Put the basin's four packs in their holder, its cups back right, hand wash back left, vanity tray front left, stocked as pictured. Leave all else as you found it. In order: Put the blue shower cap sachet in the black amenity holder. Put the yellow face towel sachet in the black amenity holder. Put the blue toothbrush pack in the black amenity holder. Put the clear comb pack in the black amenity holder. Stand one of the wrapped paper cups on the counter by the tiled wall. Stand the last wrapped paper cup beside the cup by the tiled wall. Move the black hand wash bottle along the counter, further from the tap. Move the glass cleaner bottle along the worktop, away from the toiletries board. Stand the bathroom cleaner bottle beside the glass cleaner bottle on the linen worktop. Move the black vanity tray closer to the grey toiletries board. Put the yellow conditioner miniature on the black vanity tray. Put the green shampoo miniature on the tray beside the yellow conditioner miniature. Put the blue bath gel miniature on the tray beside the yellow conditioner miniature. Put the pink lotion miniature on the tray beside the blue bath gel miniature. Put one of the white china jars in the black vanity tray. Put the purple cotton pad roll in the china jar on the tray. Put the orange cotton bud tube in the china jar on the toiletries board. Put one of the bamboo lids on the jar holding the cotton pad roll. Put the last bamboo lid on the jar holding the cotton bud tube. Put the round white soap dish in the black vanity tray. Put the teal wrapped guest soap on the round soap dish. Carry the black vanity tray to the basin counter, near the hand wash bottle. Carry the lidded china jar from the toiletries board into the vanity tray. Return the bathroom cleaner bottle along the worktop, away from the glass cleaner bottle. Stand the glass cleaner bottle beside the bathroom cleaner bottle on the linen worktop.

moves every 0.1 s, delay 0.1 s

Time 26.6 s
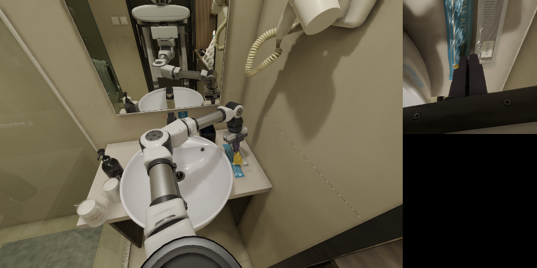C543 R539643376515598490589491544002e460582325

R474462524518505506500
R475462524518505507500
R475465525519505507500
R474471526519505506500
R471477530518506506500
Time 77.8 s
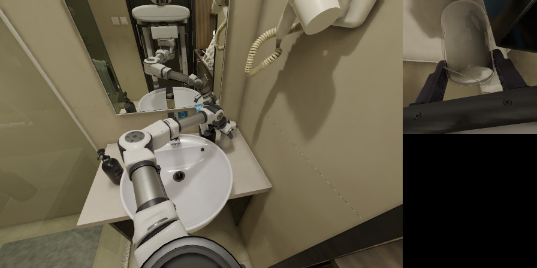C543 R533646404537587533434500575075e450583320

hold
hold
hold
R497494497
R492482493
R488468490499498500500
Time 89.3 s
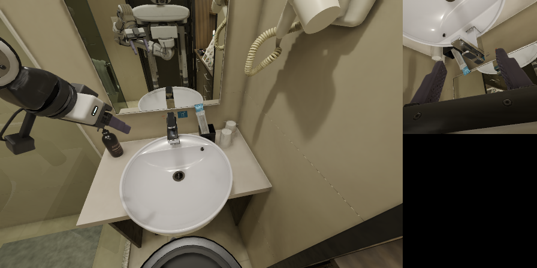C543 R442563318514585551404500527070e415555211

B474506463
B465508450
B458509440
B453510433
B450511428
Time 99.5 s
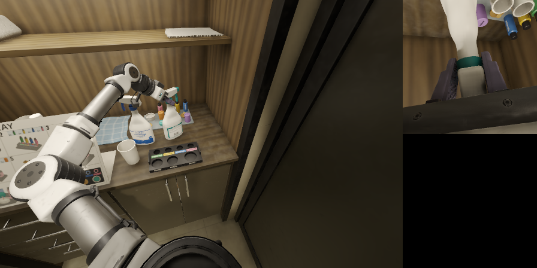C543 R461591401545574549426500567033e418572287

R500493498
hold
hold
hold
hold
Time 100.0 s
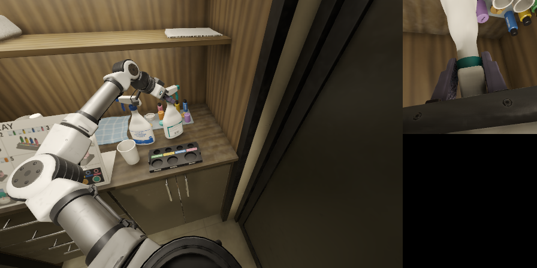C543 R461589400545574549426500567033e418572287

R500497499
R500496499
hold
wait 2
R514498499
R529497499
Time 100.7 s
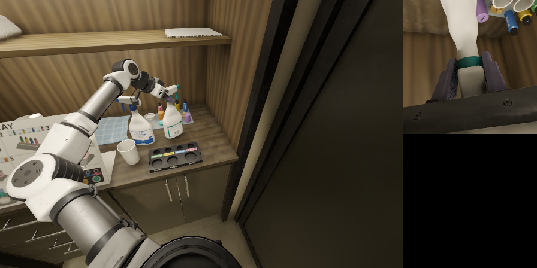C543 R463589400545574550426500567033e419571287

R541497499
R545497499
R547498499
R547498499
R547497499500501500500
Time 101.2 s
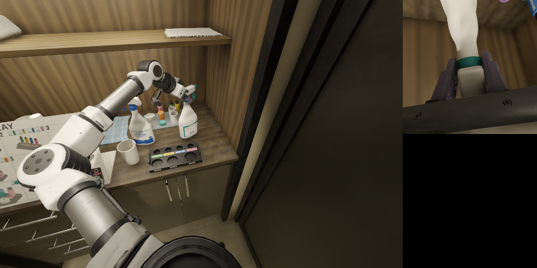C543 R486589401545574550426500567033e423568293

R546497499
R544497499
R540498499
R530500499
R518503499
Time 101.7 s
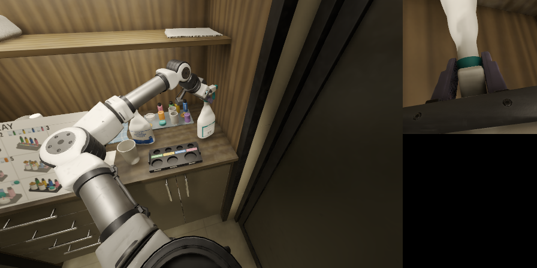C543 R507589401545574549426500568033e430564301

R508506499
R504508499
R501505499
hold
hold
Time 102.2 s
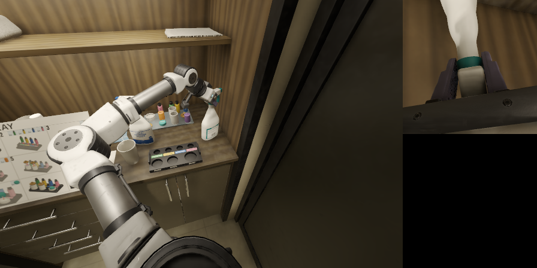C543 R510593401545574549426500568033e430565301

hold
hold
R499499499
R499500499
R499501499
R500502500
R500498500500500500500
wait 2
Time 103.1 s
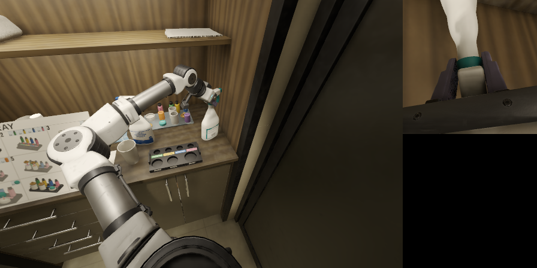C543 R510593401546574549426500568033e430565301

hold
hold
hold
R500500500500500500537
hold
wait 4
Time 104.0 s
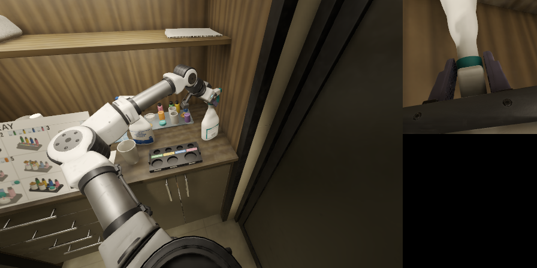C543 R510593401546574549426500568052e430565302

hold
hold
R498498498
R493489493
R487479486
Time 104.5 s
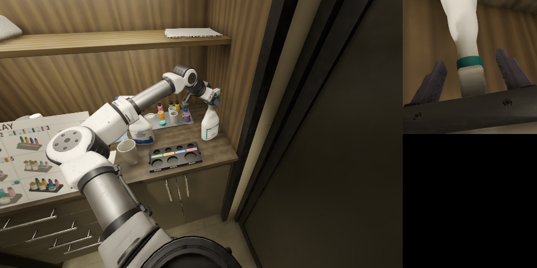C543 R509591400546574549426500568070e429564300

R481473481
R478472479500498500500
R477478482500492500500
R478486485500486500500
R479492488500480500500
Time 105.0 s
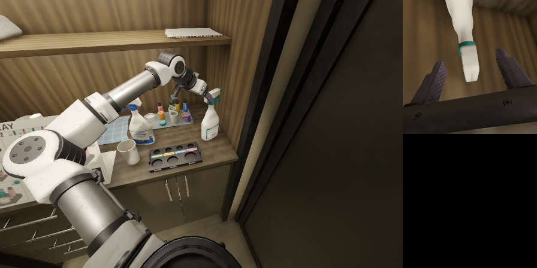C543 R497579390538574556417500556070e422557289

R478495489500476500500
R477496489500475500500e495486482
R476497489500475500500e495494486
R475498489500475500500e496499491
R475498489500475500500e498497493
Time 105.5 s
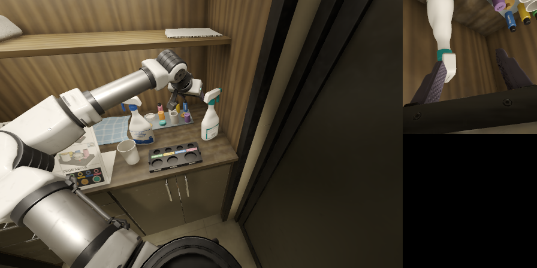C543 R486577384512574566402499519070e420550279

R475498490501475500500e498502498
R474498492501474500500e501497500
R474499493500474500500e503496503
R474500495500475500500e503501507
R474501496501475501500e505499508
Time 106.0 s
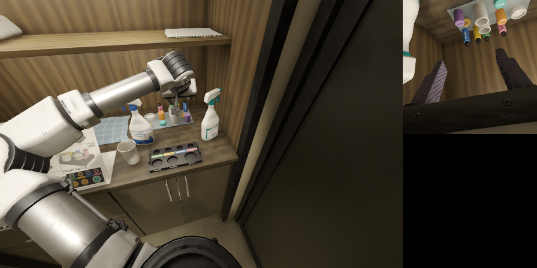C543 R471576380478573565405500469070e420550280

R473501498502475502500e506500511
R472500499502475503500e506502513
R473501500502475502500e508499514
R473502501502475503500
R473502502502475503500
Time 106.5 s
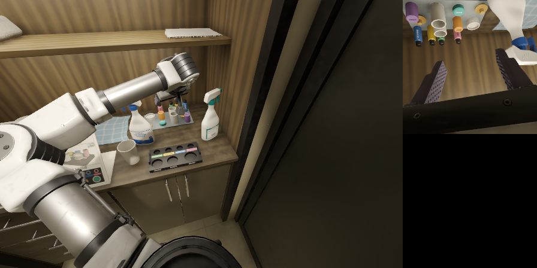C543 R456577379448569550429498430070e424549286

R473502503502475503500
R473503505502475503500
R473503505502475503500e516493516
R473503505502475503500e517493516
R474502505503476503500
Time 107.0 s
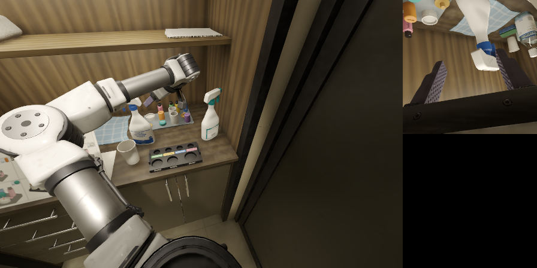C543 R442578382427564524468498405070e431545294

R476503504503477503500
R481503503502481503500
R486502503501487502500
R493500501500494501500
R498500500500498500500
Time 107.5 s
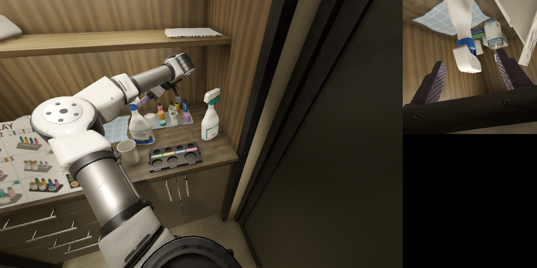C543 R435579383421561506492500400070e437547301

hold
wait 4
R500501501
hold
hold
hold
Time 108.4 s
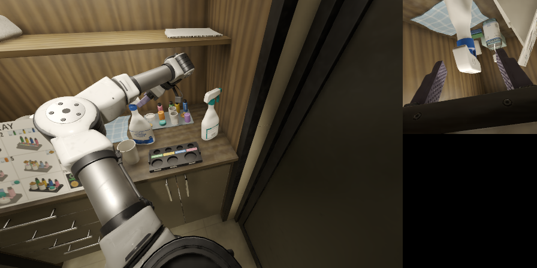C543 R435579383421561506492500400070e437547301

R491505503
R482511507
R478516508
R479516506
R480515504
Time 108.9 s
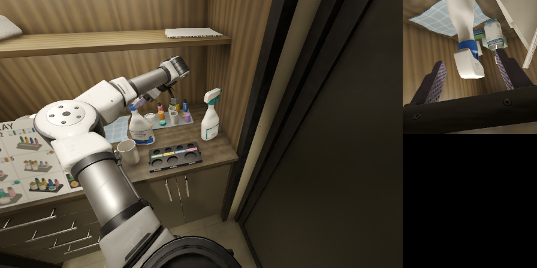C543 R427585386421561506492500400070e435550301

R481515502
R482514502
R484512502
R491507501
hold
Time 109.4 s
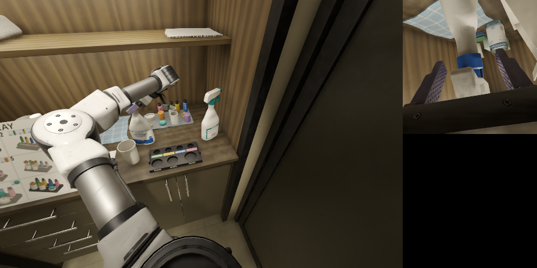C543 R418591387421561506492500400070e432553299

hold
R500500500500499500460
R500500500500499500460
R500500500500500500460
hold
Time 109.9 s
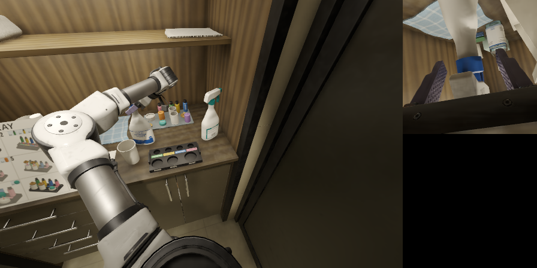C543 R418592387421561506493500400056e432553299

R500500500500500500470
R500500500
hold
hold
R500500500500500500492
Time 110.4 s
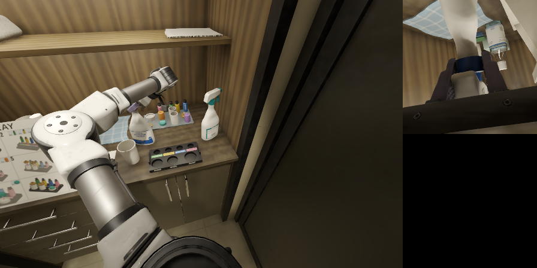C543 R418591386421561506493500400033e432553299

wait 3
R505492500500502500500
R513485499500503500500
R528480496501506500500
R542480492501510500500
R546484489500513501500
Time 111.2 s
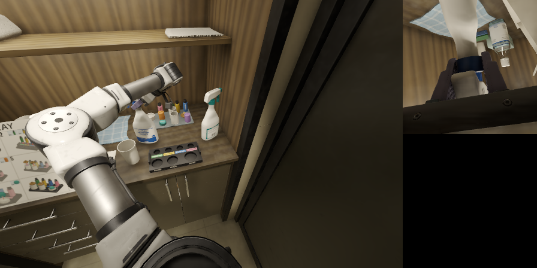C543 R431585385423562515481500402033e433549298

R542488488500514501500
R539491488500516501500
R537490488500518500500
R538490486500520501500
R541490485501520501500
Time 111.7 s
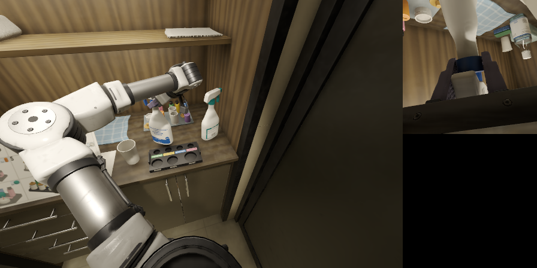C543 R452581378431562539451500413033e430544291

R542490485500520501500
R542490485500520500500
R542491487500520500500
R543493489501520500500
R546494492501520501500
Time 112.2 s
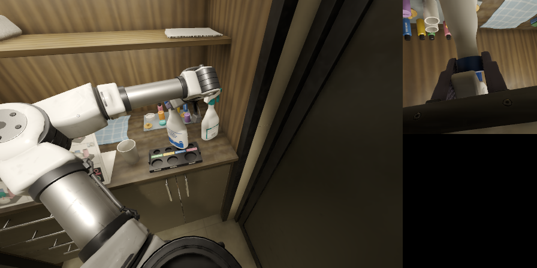C543 R474578372450562561423500436033e428542287

R549495494500520501500e503505509
R551496497500520501500e503518519
R551498500501520500500e505521522
R549500501501520500500e507513517
R546500501500520500500e506507512
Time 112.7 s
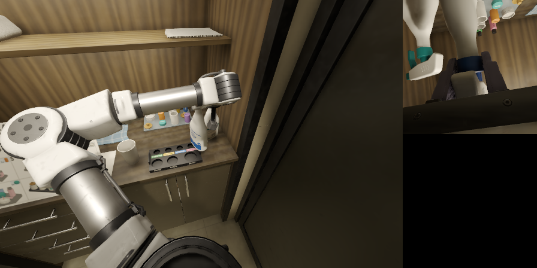C543 R498577372472561574407500464033e431549295

R538502500500519500500e503508508
R530504500501517500500e500509505
R523508500500512500500e502507506
R519510500500506500500
R515514499
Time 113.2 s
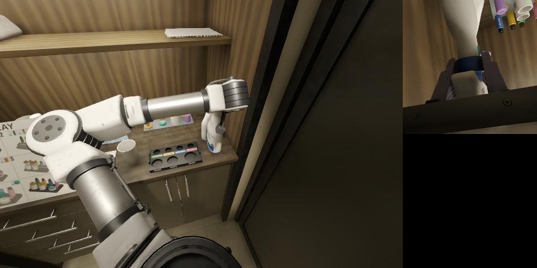C543 R514582373492561578401500489033e433553300

R511518499
R506519499
R503517498
R501510498
hold
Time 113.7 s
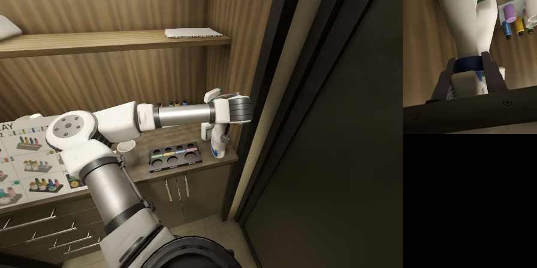C543 R516591373491561578401500489033e435556303

hold
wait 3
R499497499
hold
hold
hold
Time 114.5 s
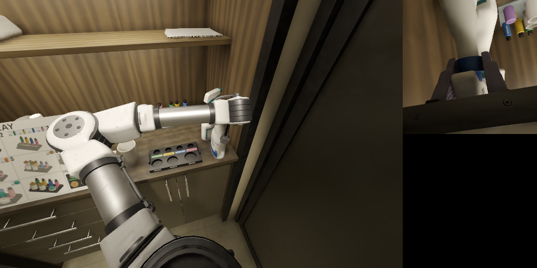C543 R516591373491562578401500489033e434556303

R500499499
R500501499501501500500
R500502499
R500502499
R500498499
hold
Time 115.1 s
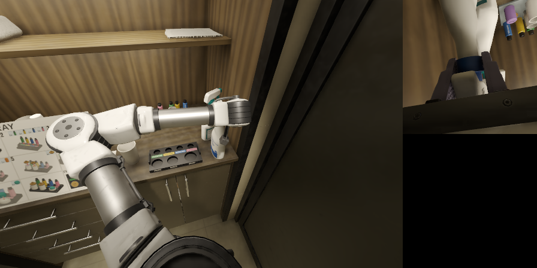C543 R516592373492561579401500490033e434557303

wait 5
R500499499
hold
hold
R500501500500500500537
hold
hold
hold
hold
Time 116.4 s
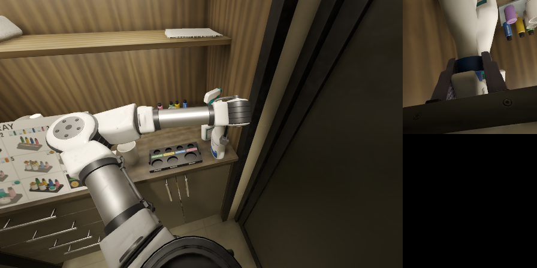C543 R516592373492561579401500490049e434557303

hold
hold
hold
R500498499
R501492490
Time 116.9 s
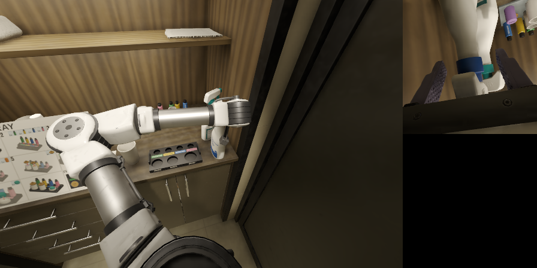C543 R516592372492561579401500490070e434557303

R502484479
R503477470
R503474467499500501500
R497479469498503501500
R490487473496507501500
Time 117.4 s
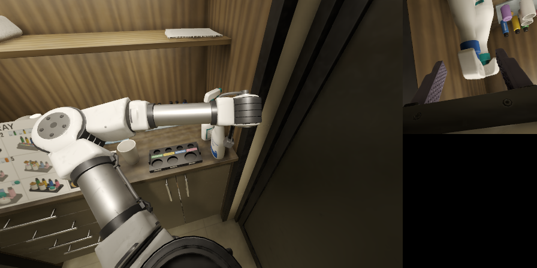C543 R517581358493562578400499492070e432551299

R482499481492513502500
R478509489489518504500
R474515494488521504500
R473516495488522504500
R472517495489522504500
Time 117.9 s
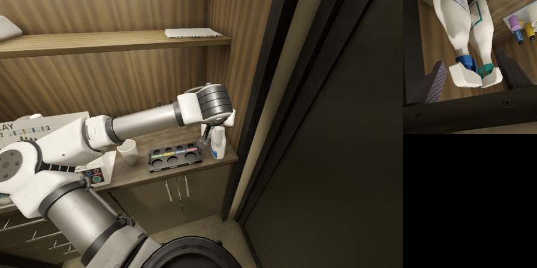C543 R506585351512575565403495524070e417564283

R472518495489522504500
R472519497488521504500
R473520498488521505500
R475522500489522505500
R477522501490522506500
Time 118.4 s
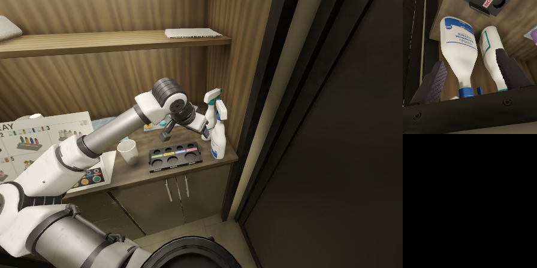C543 R490596350528589537423498563070e411578274

R479522503492522508500
R481521504495523509490e503510507
R482521506497523510500
R483522507498523510500
R484523509498523510500
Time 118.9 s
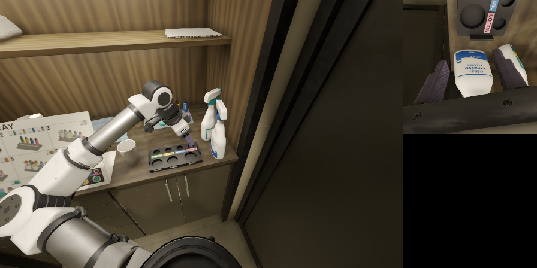C543 R481608352525595518456495589060e412583276

R485523510498523510500
R485524511498523510500
R485525511498523510500
R485525511498523510500
R485524512498523510500
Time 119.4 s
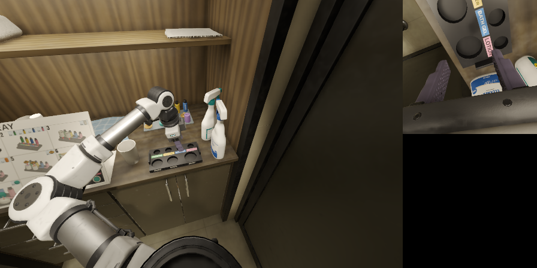C543 R473619357514599506493495600060e415584282

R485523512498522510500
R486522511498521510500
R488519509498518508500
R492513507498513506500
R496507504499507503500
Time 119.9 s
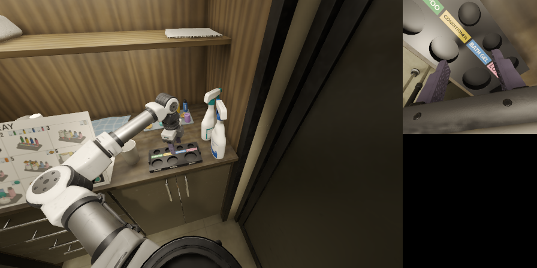C543 R467630363500600499529501596060e418583288

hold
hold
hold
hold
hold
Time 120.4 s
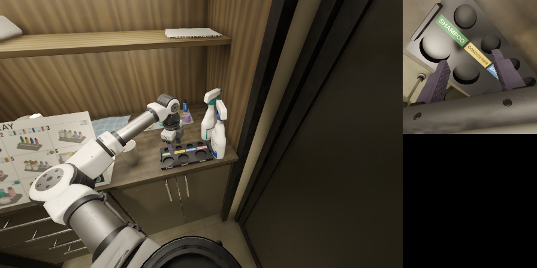C543 R467630363500600499529501596060e418583288

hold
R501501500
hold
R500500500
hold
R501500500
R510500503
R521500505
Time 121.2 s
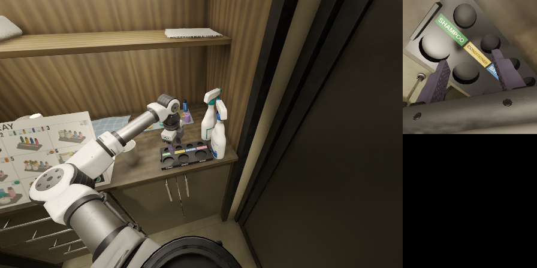C543 R468630363500600499529501596060e419583289

R528501507
R528504507e513505518
R520511505
R510518503
R503519501
